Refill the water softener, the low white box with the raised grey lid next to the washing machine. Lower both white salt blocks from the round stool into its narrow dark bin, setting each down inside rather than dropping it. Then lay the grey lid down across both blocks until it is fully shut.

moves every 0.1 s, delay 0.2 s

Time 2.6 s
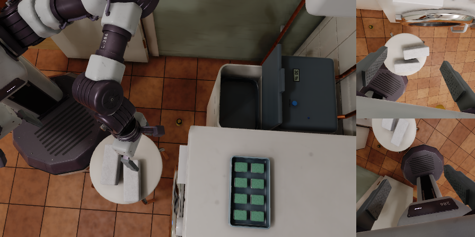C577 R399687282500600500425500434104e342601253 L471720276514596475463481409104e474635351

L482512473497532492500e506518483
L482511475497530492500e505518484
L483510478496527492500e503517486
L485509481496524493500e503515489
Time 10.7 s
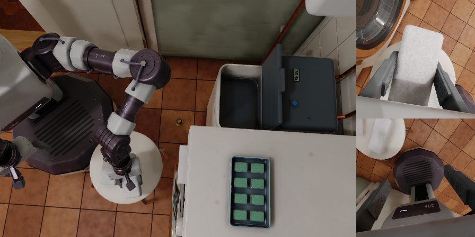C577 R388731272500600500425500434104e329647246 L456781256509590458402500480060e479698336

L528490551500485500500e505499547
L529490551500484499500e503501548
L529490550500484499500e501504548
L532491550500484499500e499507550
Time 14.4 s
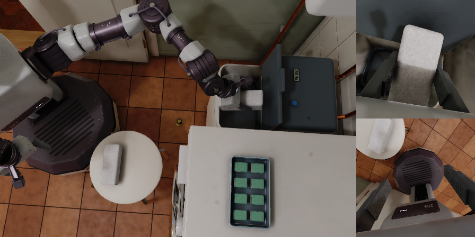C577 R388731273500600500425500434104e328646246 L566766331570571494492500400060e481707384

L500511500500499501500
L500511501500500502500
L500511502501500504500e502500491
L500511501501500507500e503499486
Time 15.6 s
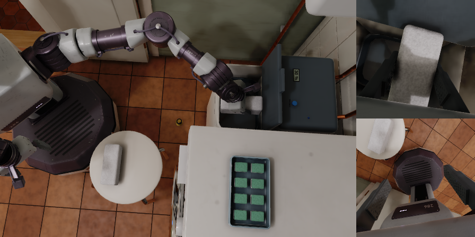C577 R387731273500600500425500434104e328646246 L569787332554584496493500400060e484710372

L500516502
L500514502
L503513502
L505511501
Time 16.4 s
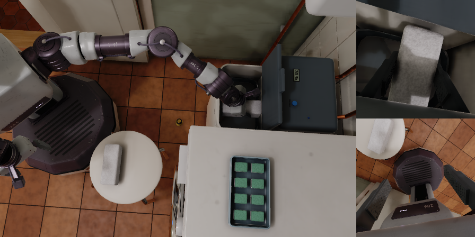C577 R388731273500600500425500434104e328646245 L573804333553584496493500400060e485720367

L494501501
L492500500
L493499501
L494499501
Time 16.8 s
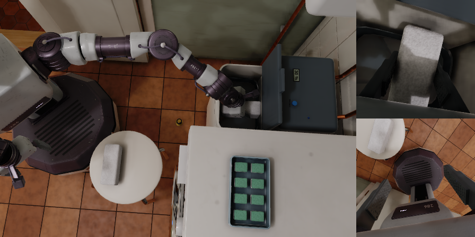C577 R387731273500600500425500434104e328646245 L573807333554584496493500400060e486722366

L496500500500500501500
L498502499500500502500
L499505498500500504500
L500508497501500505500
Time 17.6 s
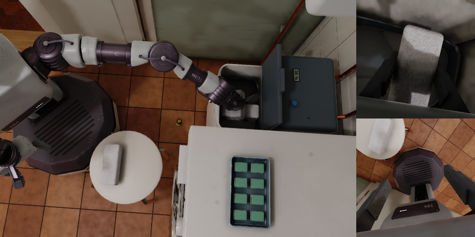C577 R387731273500600500425500434104e328646246 L573815332547588496493500400060e486727358

L497504499
L497502500
L497500500
L497498500
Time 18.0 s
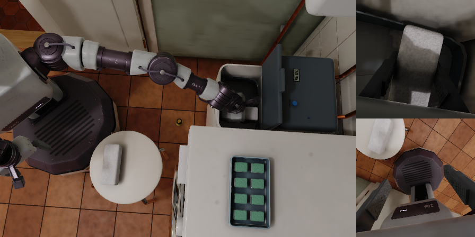C577 R387731273500600500425500434104e328646246 L573820330544590496493499400060e485733350

L498498501
L498498501500500500500
hold
hold
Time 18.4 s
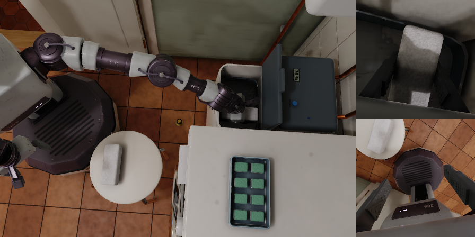C577 R387731273500600500425500434104e328646246 L573821330544590497493500400060e484735349

L497495500
hold
L498495500
hold
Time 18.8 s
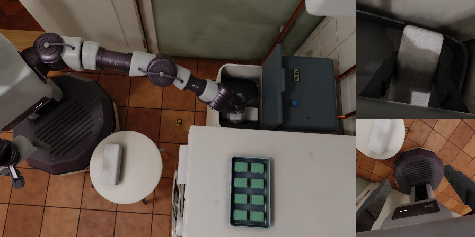C577 R387731273500600500425500434104e329646246 L573821330544590497493500400060e484734349

L499498501500500500524
hold
hold
hold
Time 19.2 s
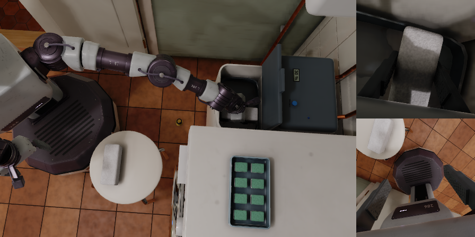C577 R387731273500600500425500434104e328646246 L573821330545589497493500400065e484735349

hold
hold
hold
L497497500
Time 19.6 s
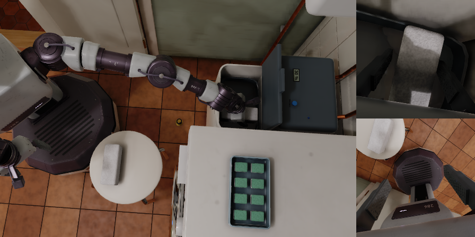C577 R387731273500600500425500434104e329646246 L573821330544590497493500400084e484735348

L497494500500500499500
L495486501
L494478502
L492468501500500499500
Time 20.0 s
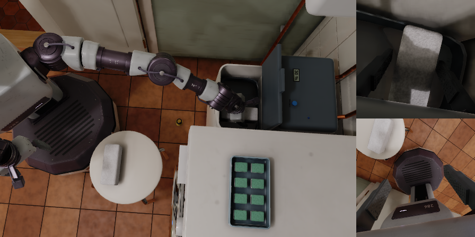C577 R387731273500600500425500434104e329646246 L572820330545589497493500400084e485734350

L491462501
L490456501500500498500
L488452501499500497500
L484451502499501497500
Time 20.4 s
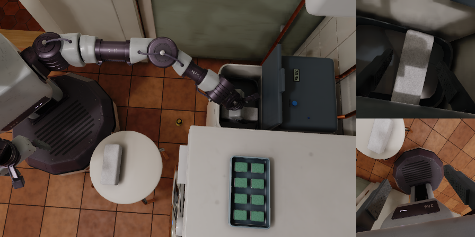C577 R387731273500600500425500434104e329646246 L570806331546589497493500400084e486723360

L480451502500503497500
L473454501500505498500
L466459500500506498500
L459468498500508499500
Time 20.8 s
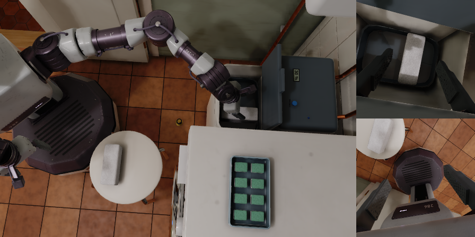C577 R387731273500600500425500434104e329646246 L562786331551586495490500401084e484712374

L453477496500511501500e491494528
L446486494501513502500e491498526
L442493493501515503500e492501522
L441497492501515503500
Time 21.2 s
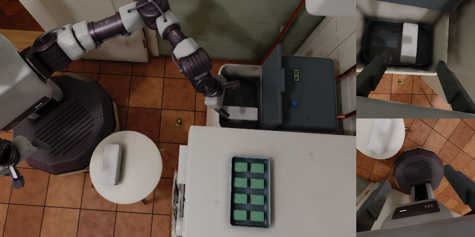C577 R387731273500600500425500434104e329646246 L545774330551585488476500403084e480708388

L440498492501515503500
L440498490502516504500
L442498487502516504500
L445500479502516504500e501489496
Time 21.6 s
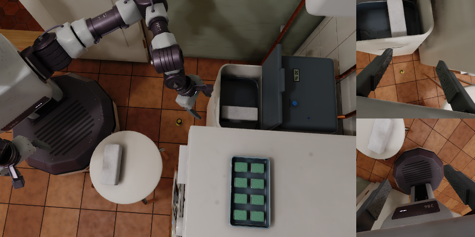C577 R387731273500600500425500434104e329646246 L520772326545587478455501411084e476710398

L448502472502517503500e504484485
L453502465502518503500e507482475
L455504460502518504500e509483467
L457505458502518503500e509483462
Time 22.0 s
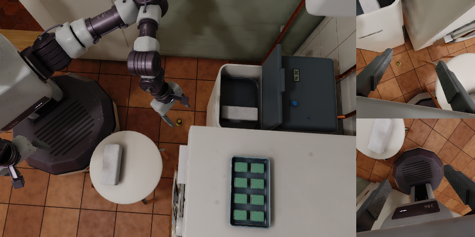C577 R387731273500600500425500434104e329646246 L498772316536589471435501424084e476706396

L456505458502518503500e507483458
L455504460501518502500e505484459
L454503464500519502500
L453503467500519501500
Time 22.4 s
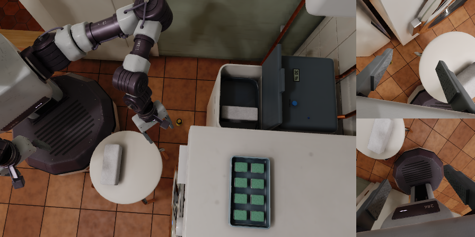C577 R387731273500600500425500434104e329646246 L481774298525590465418501443084e480698380

L452503470499518501500
L451503472499518501500
L451503472499518500500
L452502473498518500500e495494460
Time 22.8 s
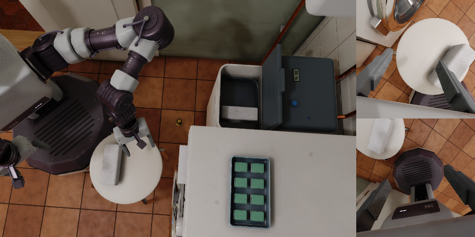C577 R387731273500600500425500434104e329646246 L461776285514590460406500467084e481694364

L453502473498518500500
L456502476498517500500
L462502479499514501500
L472501485499510501500
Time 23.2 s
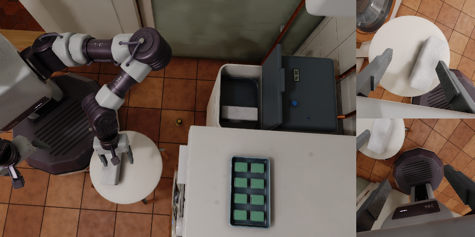C577 R387731273500600500425500434104e329646246 L442777273503590456400501493084e479691346

L481500490499507500500
L490499496
L496499499500501500500
L499499500
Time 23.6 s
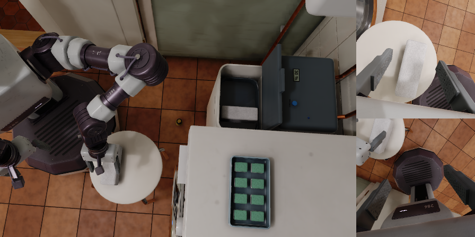C577 R387731273500600500425500434104e329646246 L431778267497589455400500507084e477692335

hold
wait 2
L500500501
L501501501
hold
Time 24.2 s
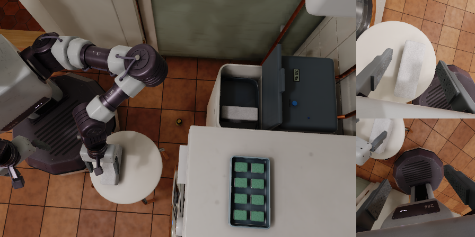C577 R387731273500600500425500434104e329646246 L431778267497589455400500507084e477692334

hold
L499500500
L499505500
L499511500
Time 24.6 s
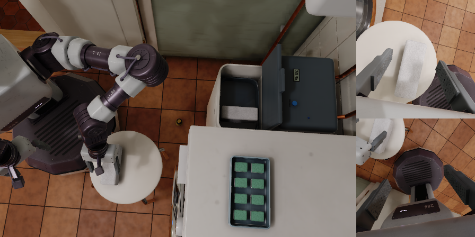C577 R387731273500600500425500434104e329646246 L431778267497589455400500507084e477692335

L499521501e503516493
L500531500e505524492
L500537500e506531492
L500538501e506534494
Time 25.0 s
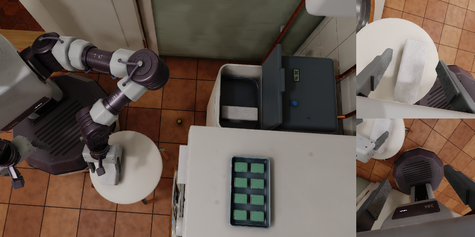C577 R387731273500600500425500434104e329646246 L431785267497589455400500507084e478696333

L499532501
L500524501
L500514500
L499508500
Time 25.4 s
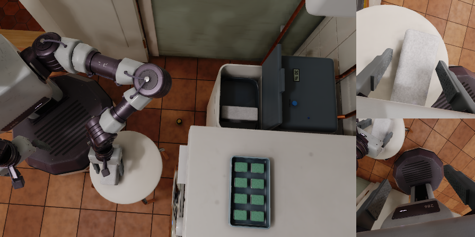C577 R387731273500600500425500434104e329646246 L431800267497589455400500507084e480709329

hold
hold
hold
L500499501500500500460
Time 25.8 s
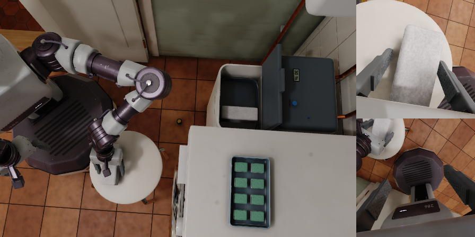C577 R387731273500600500425500434104e329646246 L431804267497589455400500507084e480714329

L500499501500500500460
L500499500500500500460
L499499500500500500460
L499499500500500500460
L500499500500500500460
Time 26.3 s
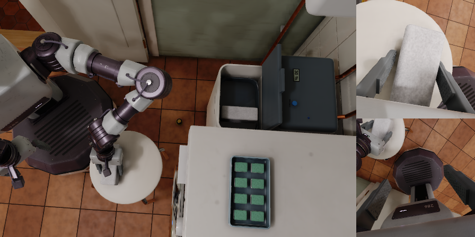C577 R387731273500600500425500434104e329646246 L431804267496589455400500507067e480714329

L500499500500500500490
L500499500500500500490
L500497500500500500490
L499494500
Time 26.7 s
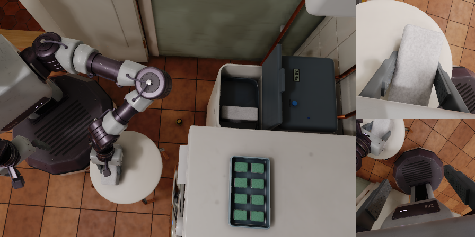C577 R387731273500600500425500434104e329646246 L431804267496589455400500507060e480714329

L499485500500499500500
L499474500500498500500
L499463501501496499500
L501454503502494499500e490457499
L507454506502491500500e490457507
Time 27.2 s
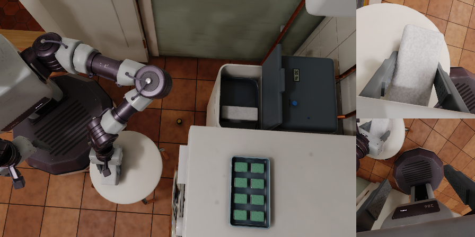C577 R387731273500600500425500434104e329646246 L432800267497589455400499506060e480710329

L516460510501489500500e495465519
L528471517501487500500e501478530
L539480523500486500500e506489541
L546487527500485500500e510499549
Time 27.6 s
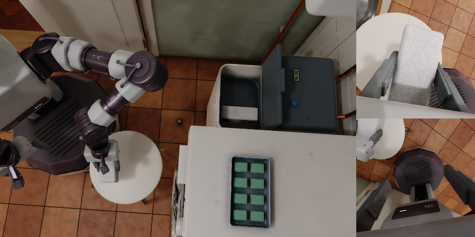C577 R387731273500600500425500434104e329646246 L435783269503590457400500493060e477694333

L549490529500485500500e509505551
L550490530500484499500e507507550
L550490530500484499500e504508549
L548490531500484500500e501510547
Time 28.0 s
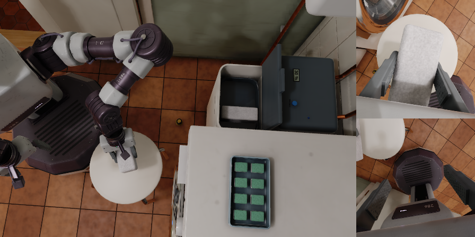C577 R387731273500600500425500434104e329646246 L453778280512590458404499472060e480692353

L547490532500484499500e499510544
L545490535499484498500e497513543
L543490538498483498500e494514543
L541490541497482497500e492515542
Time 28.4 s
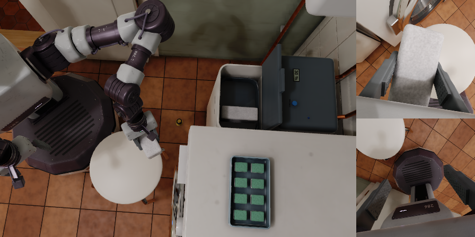C577 R387731273500600500425500434104e329646246 L475776293522590462413500450060e481697374

L540490542497482497500e490516540
L540490542498483497500
L541490541498483497500
L543489538497483496500
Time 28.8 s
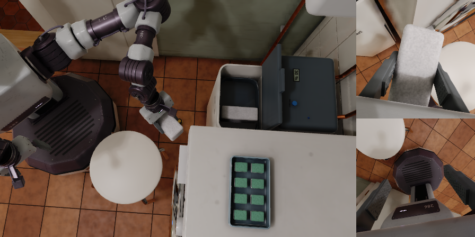C577 R387731273500600500425500434104e329646245 L493773310534587465429500430060e478704393

L545489535497484495500
L547488532498484494500
L549487531498485494500
L550486530498485494500
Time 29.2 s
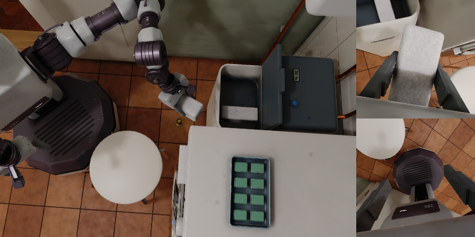C577 R387731273500600500425500434104e328646246 L512771327547584471448500415060e473713405

L549486529498485494500
L549486527498486494500
L548487524498487494500
L547488518498488494500
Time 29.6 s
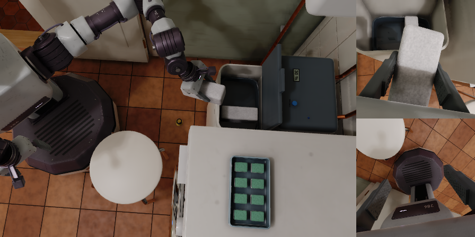C577 R387731273500600500425500434104e328646245 L533769341558579481468501405060e471717409

L545491511499490495500e507487485
L540493504499492495500
L535492499499494495500
L525494497500496497500
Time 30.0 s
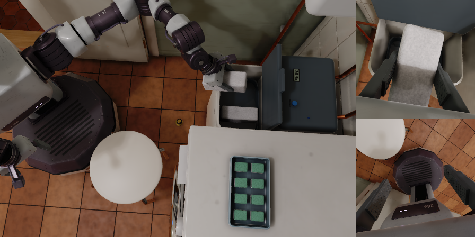C577 R387731273500600500425500434104e328646245 L553768350566574490485500401060e472716406

L516493496500497498500
L508493497
L502492497
L499493498
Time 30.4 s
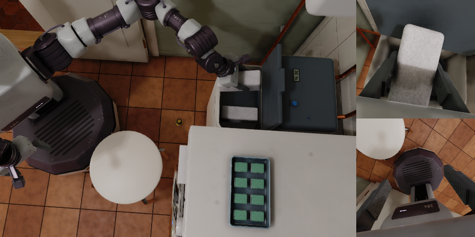C577 R388731273500600500425500434104e328646245 L566768350570572495493500400060e476712400

hold
hold
hold
hold
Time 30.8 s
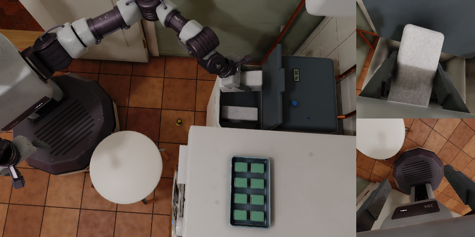C577 R387731273500600500425500434104e328646245 L567768350570571495493500400060e476712399

L497493499
L496493498
L497493499
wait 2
L500500500
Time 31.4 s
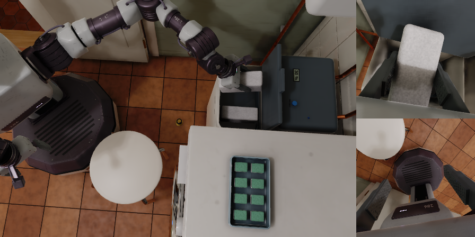C577 R387731273500600500425500434104e328646245 L567767349570571495493500400060e476711399

L501505500
L501510500500500501500
L500511499500500502500
L499511500500500504500
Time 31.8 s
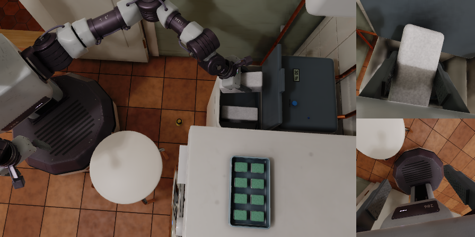C577 R387731273500600500425500434104e328646245 L568770349570571495493500400060e476712398

L500511500501500507500
L500511500501500509500
L500511499501500509500
L500511500501500508500
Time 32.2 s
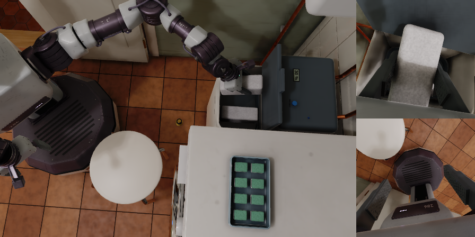C577 R387731273500600500425500434104e328646245 L569777349564577495493500400060e478712395

L500512500501500507500
L500514500500500505500
L500515500500500503500
L500516500
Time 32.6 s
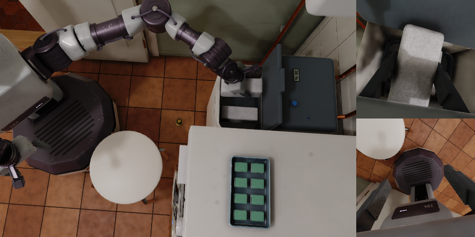C577 R387731273500600500425500434104e328646245 L570785349555583496493500400060e481712387

L499516499
L499516500
L500514500
L503513500
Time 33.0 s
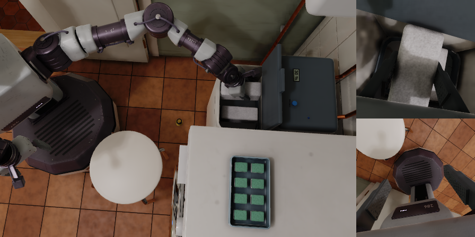C577 R387731273500600500425500434104e328646245 L571794349554584496493500400060e482715383

L505511499
L505509500
L503507500
L500505501
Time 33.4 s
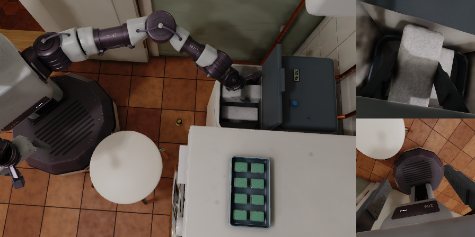C577 R387731273500600500425500434104e328646245 L574802348554584496493500400060e483719379

L498503500
L495501500
L492500501
L492499501
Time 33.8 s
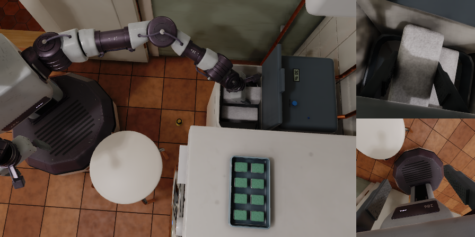C577 R387731273500600500425500434104e328646245 L575807348554584496493500400060e484722377

L494499501
L497500500500500501500
L498503501501500502500
L500505501501500504500
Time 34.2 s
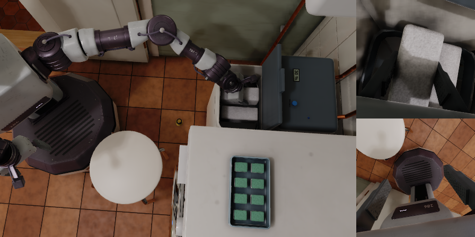C577 R387731273500600500425500434104e328646245 L573809348554584496493500400060e484722378

L500507502500500505500
L500509503500500505500
L500510504501500504500
L500509503501500504500
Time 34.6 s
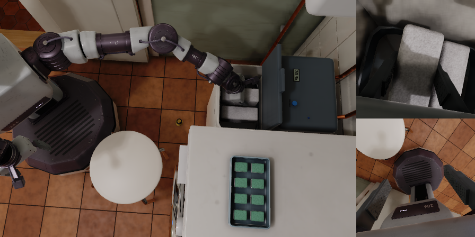C577 R387731273500600500425500434104e328646245 L573814349549587496493499400060e485725373

L499507503
L498504502500500501500
L498502502
L498501501
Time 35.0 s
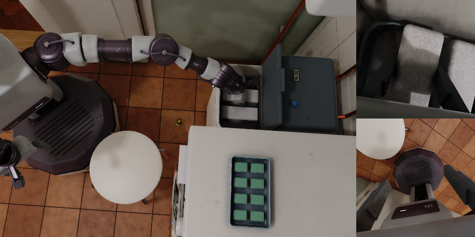C577 R387731273500600500425500434104e328646245 L574820350545589497493500400060e485730366

L498499500
L498498500
hold
hold
